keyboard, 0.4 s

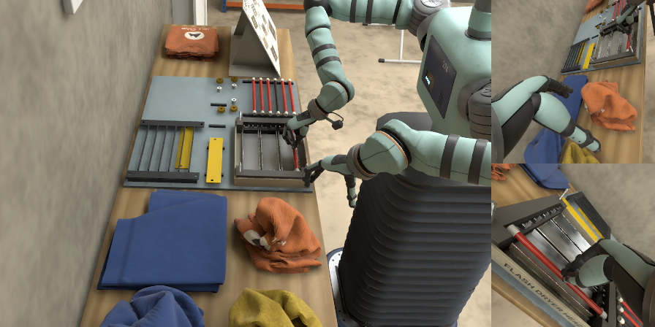R 183 875 1101, -2 100 1, -100 -2 0, 0, tips 12 35 105, 20 40 105, 6 43 103. L 202 666 691, 0 100 0, 77 0 -64, 81, tips 13 10 103, 18 -89 104, 3 -90 105. Base. Camera 927, 3 66 75, 100 -5 0

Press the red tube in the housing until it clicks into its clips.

R> a12 r35 w27 l2 thumb -1 -4 0 index 1 5 2 middle -1 3 1 L> a1 f1
